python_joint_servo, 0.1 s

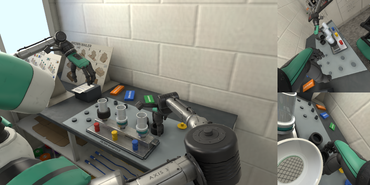R joints 113 37 -110 89 96 -42 10, 602 -73 31, 0 0 -100, 75 66 0, 69, tips 15 5 125, 21 89 125, 4 89 125, -12 90 122, -28 91 108. L joints 124 61 -102 75 132 -86 -63, 530 316 187, 1 1 -100, -20 98 0, 70, tips 15 -4 125, 21 -89 125, 4 -90 126, -13 -90 122, -27 -90 109. Torso joints 220. Base. Camera -6 -434 564, 71 54 -45, 59 -80 -2
right.servo_j([1.967, 0.654, -1.926, 1.553, 1.668, -0.730, 0.172])
right.gripper.move(0.069)
right.move_thumb(0.015, 0.005, 0.125)
right.move_index(0.021, 0.089, 0.125)
right.move_middle(0.004, 0.089, 0.125)
right.move_ring(-0.012, 0.090, 0.122)
right.move_little(-0.028, 0.091, 0.108)
left.servo_j([2.173, 1.071, -1.779, 1.304, 2.299, -1.508, -1.094])
left.gripper.move(0.070)
left.move_thumb(0.015, -0.004, 0.125)
left.move_index(0.021, -0.089, 0.125)
left.move_middle(0.004, -0.090, 0.126)
left.move_ring(-0.013, -0.090, 0.122)
left.move_little(-0.027, -0.090, 0.109)
torso.move(0.220)
base.move(0.000, 0.000, 0.000)

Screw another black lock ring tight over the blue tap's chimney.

right.gripper.move(0.060)
right.move_thumb(0.015, 0.009, 0.125)
right.move_index(0.021, 0.084, 0.125)
right.move_middle(0.004, 0.084, 0.125)
right.move_ring(-0.012, 0.085, 0.122)
right.move_little(-0.028, 0.085, 0.109)
left.move_thumb(0.016, -0.005, 0.125)
left.move_index(0.021, -0.090, 0.125)
left.move_little(-0.027, -0.091, 0.109)
base.move(0.000, 0.000, -0.001)
